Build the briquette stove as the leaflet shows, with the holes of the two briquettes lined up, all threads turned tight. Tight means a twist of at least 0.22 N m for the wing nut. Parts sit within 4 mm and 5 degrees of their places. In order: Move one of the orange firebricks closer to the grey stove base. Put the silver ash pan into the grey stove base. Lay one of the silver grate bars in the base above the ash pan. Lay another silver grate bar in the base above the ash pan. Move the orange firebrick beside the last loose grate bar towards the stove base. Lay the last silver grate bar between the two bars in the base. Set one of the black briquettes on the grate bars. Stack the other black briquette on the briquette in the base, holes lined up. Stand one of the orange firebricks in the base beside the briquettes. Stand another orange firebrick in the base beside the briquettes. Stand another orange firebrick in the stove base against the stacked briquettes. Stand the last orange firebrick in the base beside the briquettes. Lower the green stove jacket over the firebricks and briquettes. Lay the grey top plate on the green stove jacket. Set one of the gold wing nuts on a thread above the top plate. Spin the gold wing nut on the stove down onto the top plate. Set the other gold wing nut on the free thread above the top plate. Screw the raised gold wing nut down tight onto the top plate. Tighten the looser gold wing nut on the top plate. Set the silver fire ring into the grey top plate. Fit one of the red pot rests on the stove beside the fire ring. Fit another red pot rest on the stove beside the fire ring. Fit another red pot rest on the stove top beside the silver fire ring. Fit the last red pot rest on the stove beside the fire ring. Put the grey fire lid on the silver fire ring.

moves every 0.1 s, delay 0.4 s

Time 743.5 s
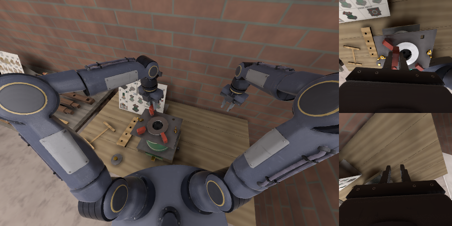C554 R580624350501600500565500424026e572535278 L486618346499600500577501436016e430545297

L503514499500502500500e501506508
L500506499
L500501499500500500500
L499500499
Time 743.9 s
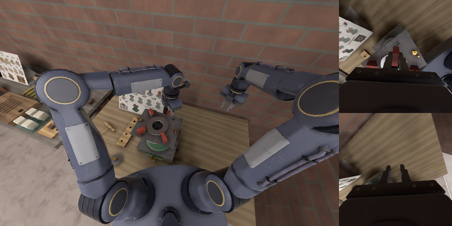C554 R580624350500600500565500424026e572535278 L505625342500600500544500410016e439549305

hold
hold
hold
L499502499
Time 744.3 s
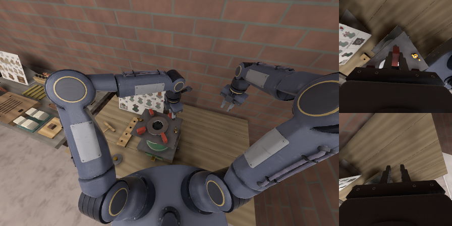C554 R580624350500600500565500424026e572535278 L506629342500600500543500410016e439550306

L499504499
L499505499
L500506499500501500500
L500508499
L499508499
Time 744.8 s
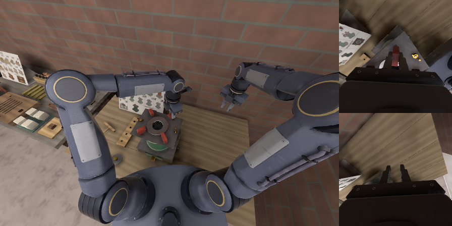C554 R580624350500600500565500424026e572535278 L505630342500600500543500410016e439551306

L499509499
L500510499
L500507499
L500502499
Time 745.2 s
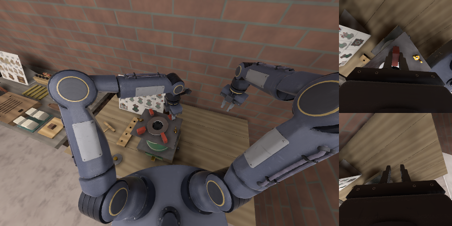C554 R580624350500600500565500424026e572535278 L505633342499600500542500409016e439551308

hold
hold
hold
L500501499500500500511
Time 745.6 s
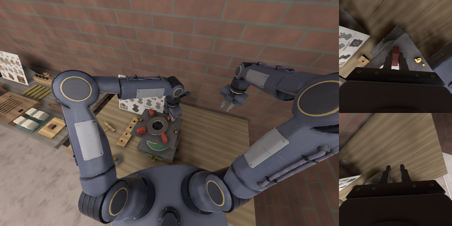C554 R580624350500600500565500424026e572535278 L505636342499600500542500409016e439552309

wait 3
L499492499
L499480499
L496468495501500500519
L488462489501502500500
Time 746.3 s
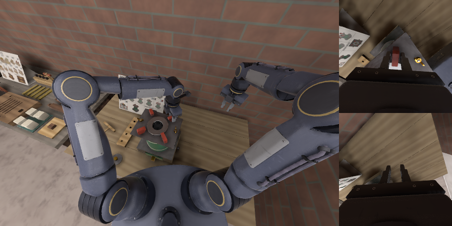C554 R580624350500600500565500424026e572535278 L505637342499600500542500409027e439552309

L476469479500503500500
L463486469500503500500
L455499462500503500500e463484457
L453504460499503500500
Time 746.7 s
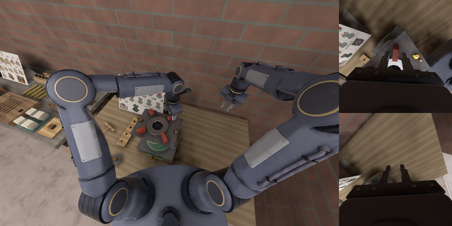C554 R580624350500600500565500424026e572535278 L505629341499600500542501409041e438550305

L453506460499503500500
L455505461500503500500
L453505460500503500500
L453505460499503500500
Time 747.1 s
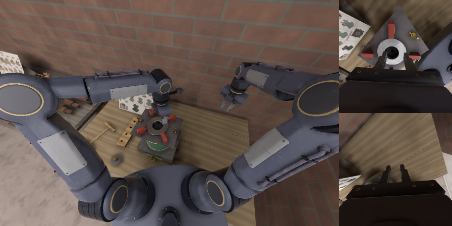C554 R580624350500600500565500424026e572535278 L490621329500600501538501408046e425542290

L454508463499503500500
L454513467500503500500
L454523474500503501500
L458535487500503501500
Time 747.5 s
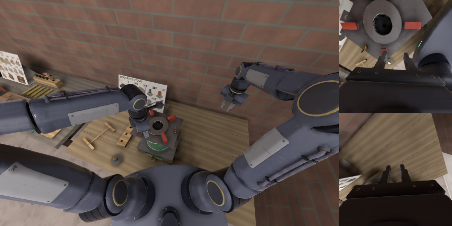C554 R580624350500600500565500424026e572535278 L469624312500600501534501406046e418535261

L462545498499503500500
L465548503499504500500
L465550505500504501500
L467549506501503501500
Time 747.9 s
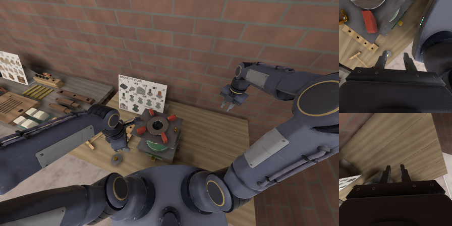C554 R580624350500600500565500424026e572535278 L447632298500600501529501404046e427533235

L466551506501503501500
L466550506500503501500
L467550507500503501500
L468550507501503500500
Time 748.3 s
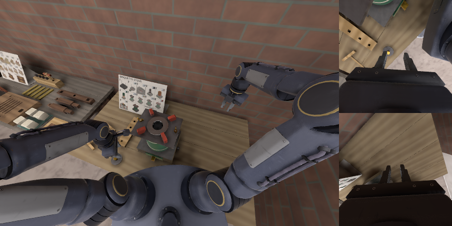C554 R580624350500600500565500424026e572535278 L431653299501600500524500403046e417535254

L476545505501502500500
L486536503
L494523503500501501500
L498511501
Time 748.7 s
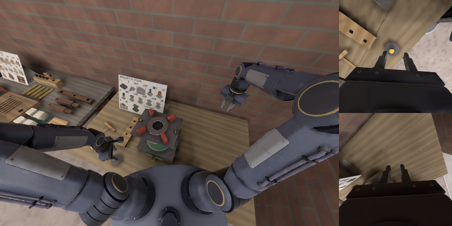C554 R580624350500600500565500424026e572535278 L417675302501600500520500402046e402547275

hold
hold
hold
hold
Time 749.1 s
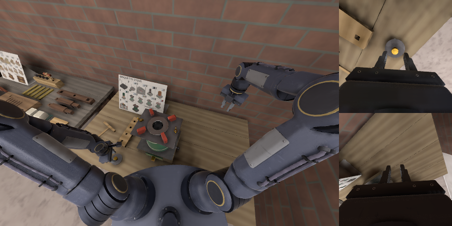C554 R580624350500600500565500424026e572535278 L412689303501600500519500402046e399555286

L500509501e498508510
L500519501e497516520
L500523500500501500500e496520522
L500520500e492520515
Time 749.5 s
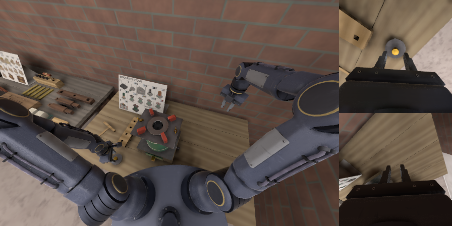C554 R580624350500600500565500424026e572535278 L412689303500600500519500402046e399555286

L500511499e493512506
L500504499e497504501
Le500501500
L500499500500500500460
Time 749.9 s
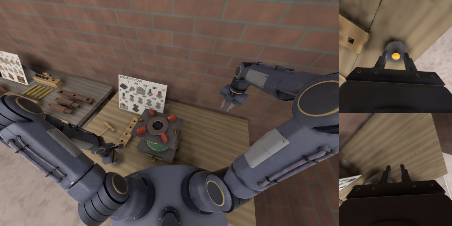C554 R580624350500600500565500424026e572535278 L412698303500600500518500402046e397563294

L500499500500500500460
L500500499500500501460
L500500499500500500460
hold
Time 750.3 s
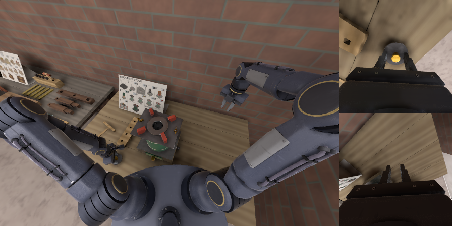C554 R580624350500600500565500424026e572535278 L412699303500600500518500402046e396564295

hold
hold
hold
hold
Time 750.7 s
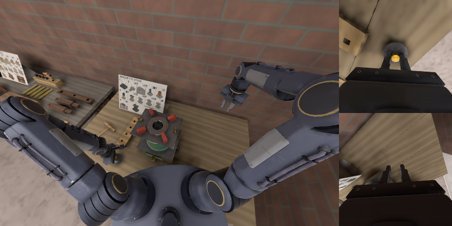C554 R580624350500600500565500424026e572535278 L412699303500600500518500402023e396564295

hold
L502487499
L505472498
L517460497501500501500
L527453495
L533449494500500500500
L535448493
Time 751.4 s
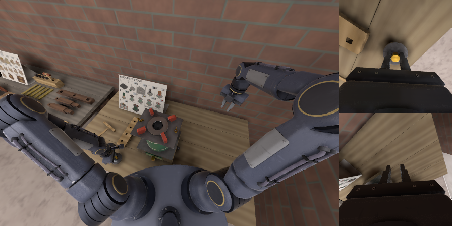C554 R580624350501600500565499424026e572535278 L412695303500600500518500402023e398562294

L535449493
L535449494
L535449495
L536450497
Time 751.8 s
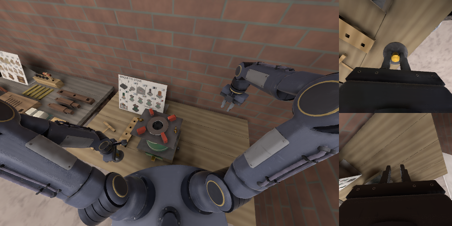C554 R580624350501600500565499424026e572535278 L426671301499600501518501402023e410541272

L538449501
L538452505
L542453511
L543458516
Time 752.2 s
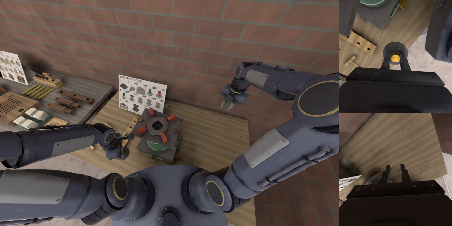C554 R580624350501600500565499424026e572535278 L439652298499600501518501402023e418535254

L543465524
L544472532
L543482541
L538494546
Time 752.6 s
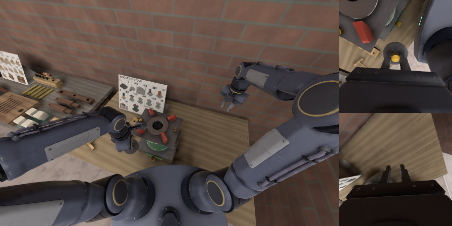C554 R580624350501600500565500424026e572535278 L457631301499600501518501402023e421534243

L532505549
L524514545
L514519529
L505520512
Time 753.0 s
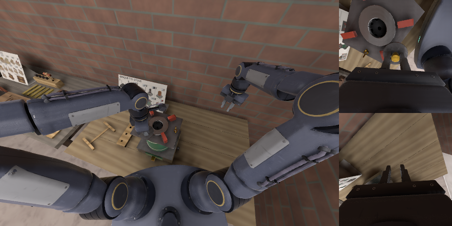C554 R580624350501600500565500424026e572535278 L475621316500600500518500402023e420535264

L500514502
L499506500
L499501500
L500500500
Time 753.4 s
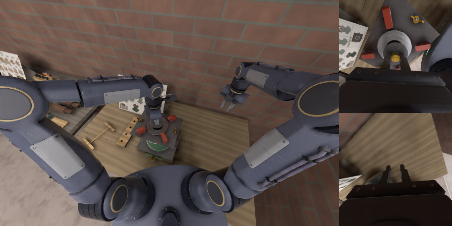C554 R580624350500600500565500424026e572535278 L485629331500600500518500402023e426542289

hold
hold
hold
L499502498
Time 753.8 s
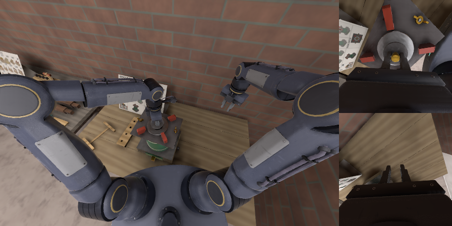C554 R580624350500600500565500424026e572535278 L485631332500600500518500402023e426542290

L500505498
L500506499
L500505499
L500506499
L500506499
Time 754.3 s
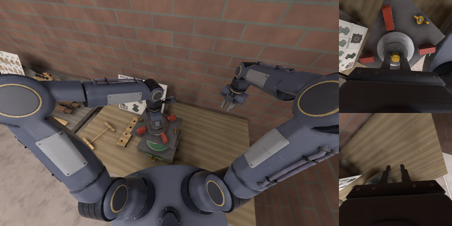C554 R580624350500600500565500424026e572535278 L485633332500600500518500402023e426542291

L500503499
hold
hold
hold
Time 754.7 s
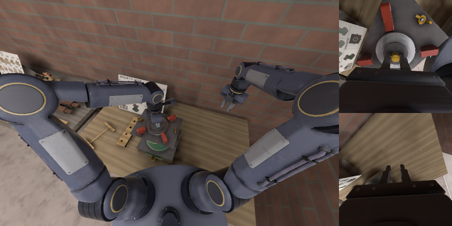C554 R580624350500600500565500424026e572535278 L485635332500600500518500402023e426543292

hold
L500500499500500500513
hold
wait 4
L500494499
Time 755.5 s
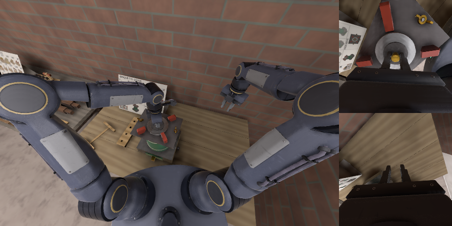C554 R580624350500600500565500424026e572535278 L485636332500600500518500402030e427543292

L500484499
L498472499
L496462499
L486461496500500500540
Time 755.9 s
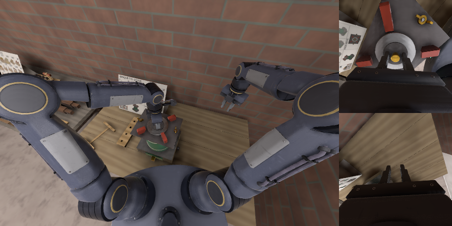C554 R580624350500600500565500424026e572535278 L485635332500600500518500402036e426543292

L469470493500500500540
L457480491500500500540
L452488489500500500540
L456493490500500500536
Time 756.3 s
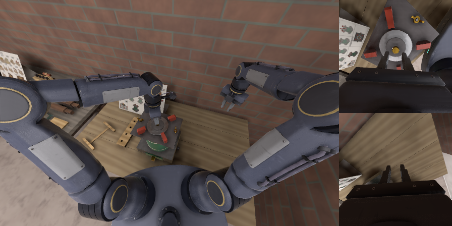C554 R580624350500600500565500424026e572535278 L484622332500600500518500402036e425540287

L467496492
L479498495
hold
hold
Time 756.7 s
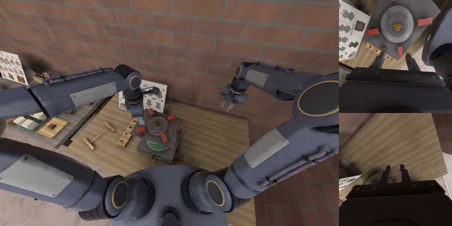C554 R580624350500600500565500424026e572535278 L463614328501600501518501402073e418536266

hold
L500499499
hold
hold
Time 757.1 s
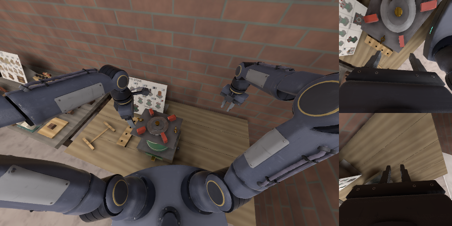C554 R580624350500600500565500424026e572535278 L458614327500600501518500402080e418535262

hold
hold
hold
hold
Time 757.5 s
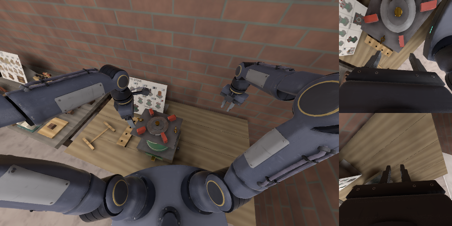C554 R580624350500600500565500424026e572535278 L458614327500600501518500402080e418535262

hold
hold
hold
hold
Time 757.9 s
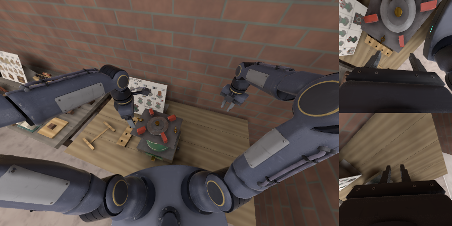C554 R580624350500600500565500424026e572535278 L458614327500600501518500402080e418535262

hold
hold
hold
hold
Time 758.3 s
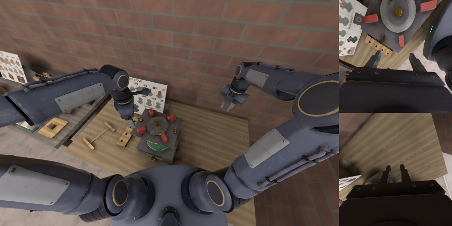C554 R580624350500600500565500424026e572535278 L458614327500600501518500402080e418535262

done
